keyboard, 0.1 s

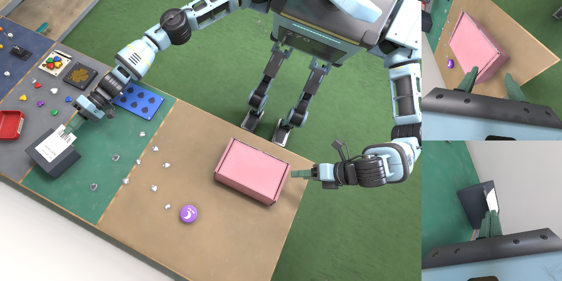R -433 920 417, -63 20 -75, -13 -98 -15, 0. L 331 892 266, -62 77 17, 78 61 10, 59. Base. Camera 1003, 4 92 39, 100 -5 0

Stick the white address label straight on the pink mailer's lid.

R> r7 x1
